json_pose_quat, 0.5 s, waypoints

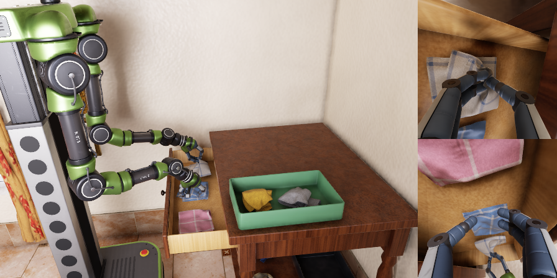R 435 20 683, 4 43 -90, -98 20 5, 36, tips 0 -27 146, 12 26 146, -12 26 146. L 508 344 683, 44 15 -88, 90 -9 43, 0, tips 0 7 143, 12 -7 145, -12 -7 145. Base. Camera 363 -1187 1542, 12 89 -43, 99 -16 -5
{"right": {"position": [0.435, 0.020, 0.683], "rotation": [0.154, -0.612, 0.759, 0.157], "gripper": 0.036, "thumb": [0.000, -0.027, 0.146], "index": [0.012, 0.026, 0.146], "middle": [-0.012, 0.026, 0.146]}, "left": {"position": [0.508, 0.344, 0.683], "rotation": [0.100, 0.706, 0.666, 0.218], "gripper": 0.000, "thumb": [0.000, 0.007, 0.143], "index": [0.012, -0.007, 0.145], "middle": [-0.012, -0.007, 0.145]}, "base": [0.000, 0.000, 0.000]}

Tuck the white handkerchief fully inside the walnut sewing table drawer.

{"left": {"position": [0.514, 0.344, 0.681], "rotation": [0.137, 0.697, 0.656, 0.255], "thumb": [0.000, 0.002, 0.141], "index": [0.012, -0.002, 0.144], "middle": [-0.012, -0.002, 0.143]}}
